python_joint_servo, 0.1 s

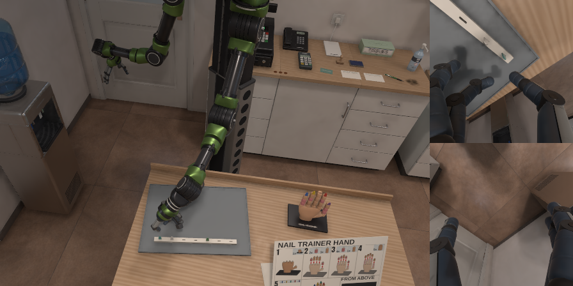R joints 59 12 79 -36 -110 -66, 248 -611 969, 0 0 -100, 100 0 0, 126, tips 0 -75 146, 12 74 147, -12 74 147. L joints 25 27 55 40 -47 133, 669 405 967, 14 -15 -98, 98 -9 15, 45, tips 0 20 146, 12 -66 147, -12 -18 146. Torso joints 840. Base. Camera 1063 1015 2182, -52 -48 -71, -72 69 6
right.servo_j([1.026, 0.205, 1.386, -0.627, -1.928, -1.150])
right.gripper.move(0.126)
right.move_thumb(0.000, -0.075, 0.146)
right.move_index(0.012, 0.074, 0.147)
right.move_middle(-0.012, 0.074, 0.147)
left.servo_j([0.433, 0.469, 0.952, 0.703, -0.812, 2.321])
left.gripper.move(0.045)
left.move_thumb(0.000, 0.020, 0.146)
left.move_index(0.012, -0.066, 0.147)
left.move_middle(-0.012, -0.018, 0.146)
torso.move(0.840)
base.move(0.000, 0.000, 0.000)

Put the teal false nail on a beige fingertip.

right.servo_j([1.027, 0.205, 1.388, -0.627, -1.928, -1.151])
left.servo_j([0.421, 0.523, 0.845, 0.730, -0.749, 2.284])
left.move_thumb(0.000, 0.020, 0.145)
left.move_index(0.012, -0.066, 0.146)
